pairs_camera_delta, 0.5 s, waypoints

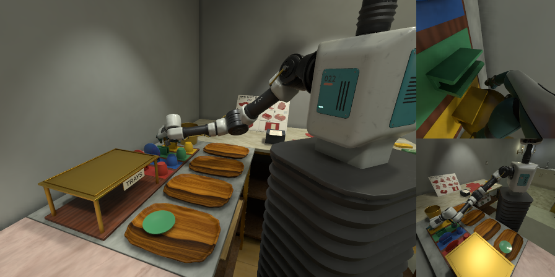R -226 15 1140, 24 43 87, -96 -2 27, 96, tips 16 -12 123, 23 104 125, 6 107 125, -10 40 66, -21 39 60. Base. Camera 445, 2 -95 -32

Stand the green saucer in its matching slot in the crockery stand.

position x=+1 y=-50 z=-24 rotation rx=-1.0 ry=-0.2 rz=-0.3 thumb thumb_x=+0 thumb_y=+0 thumb_z=+0 index index_x=+0 index_y=+2 index_z=+0 middle middle_x=+0 middle_y=+0 middle_z=+0 ring ring_x=+0 ring_y=+0 ring_z=+0 little little_x=+1 little_y=+0 little_z=+0 | base forward=+0 left=+0 turn_left=+0.0
